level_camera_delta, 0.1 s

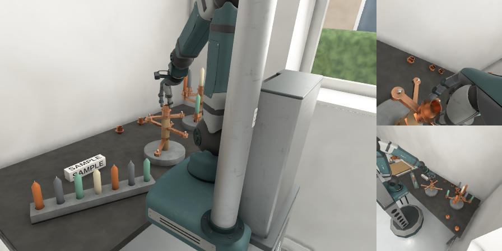R -66 346 986, 0 100 0, -36 0 93, 4, tips 1 33 124, 29 60 125, 7 45 70. Base. Camera 1342, 3 40 92, 100 -7 0

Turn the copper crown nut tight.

R500500500500500500496t509502499i494497499m500500499 B500500500
